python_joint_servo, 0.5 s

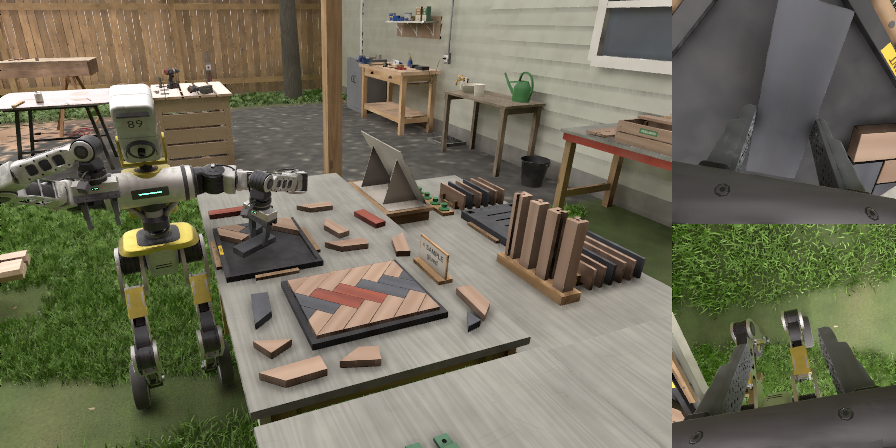R joints 121 35 -84 97 -60 109 -111, 383 -131 236, -1 0 -100, 0 -100 0, 60. L joints 74 72 -56 118 -76 111 -12, 335 305 80, -14 -8 -99, -85 -49 16, 49. Torso joints 278. Base. Camera 1706 1 749, -84 36 -41, 39 92 -1
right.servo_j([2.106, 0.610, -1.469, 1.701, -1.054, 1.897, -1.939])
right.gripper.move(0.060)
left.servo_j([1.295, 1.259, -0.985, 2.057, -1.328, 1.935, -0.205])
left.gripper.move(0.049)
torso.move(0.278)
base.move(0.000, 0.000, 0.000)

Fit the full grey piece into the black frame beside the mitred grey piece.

right.servo_j([2.103, 0.606, -1.471, 1.695, -1.058, 1.896, -1.943])
left.servo_j([1.295, 1.257, -0.985, 2.053, -1.330, 1.935, -0.207])
left.gripper.move(0.043)
base.move(-0.077, -0.008, 0.197)
